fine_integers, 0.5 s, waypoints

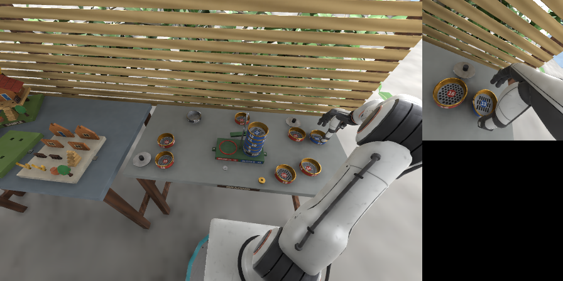R 699 -366 72, 3 10 -99, 97 -24 0, 108, tips 22 1 177, 34 131 178, 9 131 178, -14 57 94, -30 55 84. Base. Camera 18 164 736, 63 8 -77, 12 -99 0
69944,-36616,7172,-24223,-18980,-1327,10820,2157,144,17692,3400,13106,17819,871,13082,17799,-1375,5733,9383,-3036,5515,8428,0,0,0

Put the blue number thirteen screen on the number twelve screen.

70012,-36864,4365,-24237,-18992,-1325,9549,2172,819,17691,3396,12305,17816,867,12212,17800,-1376,5735,9400,-3018,5440,8359,2,1,-1
